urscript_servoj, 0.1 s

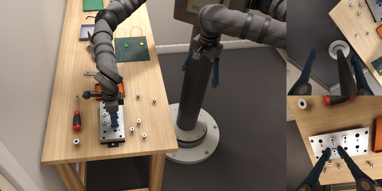R joints 71 21 -73 66 105 -111 131, 644 -146 53, 0 0 -100, -80 -60 0, 25. L joints 101 36 -91 122 -115 109 -142, 403 104 232, 0 0 -100, -22 -98 0, 124. Camera 1118 258 916, -57 -32 -75, -50 87 0
servoj([1.2311, 0.3700, -1.2753, 1.1459, 1.8407, -1.9319, 2.2853]) # right
rq_move(204) # right
servoj([1.7653, 0.6353, -1.5887, 2.1333, -2.0005, 1.9087, -2.4836]) # left
rq_move(0) # left

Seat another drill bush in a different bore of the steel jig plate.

servoj([1.2299, 0.3712, -1.2759, 1.1475, 1.8399, -1.9311, 2.2857]) # right
rq_move(200) # right
